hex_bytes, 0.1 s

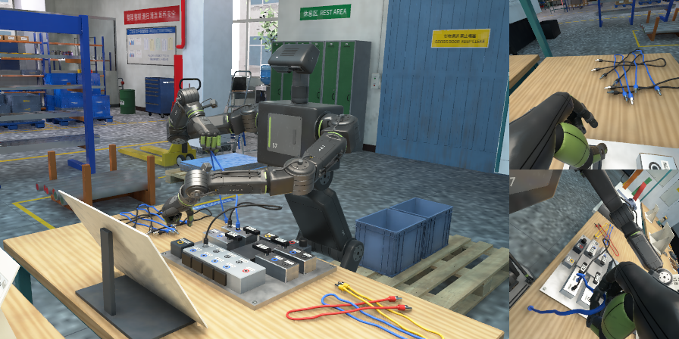R -145 325 1606, 1 100 0, 70 -1 -71, 0, tips 16 40 106, 19 49 108, 6 45 63, -10 43 56, -22 42 51. L -213 503 1402, 17 87 46, 94 0 -34, 15, tips 15 -26 124, 15 -68 126, 7 -44 74, -10 -40 66, -22 -39 60. Base. Camera 612, 1 23 97, 100 -3 0

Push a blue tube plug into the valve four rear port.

76482F7F9800800800FFF800800800800800800800800800800800800800800800800800800800800800D74800800800800800800800800800800800800800800800800800800
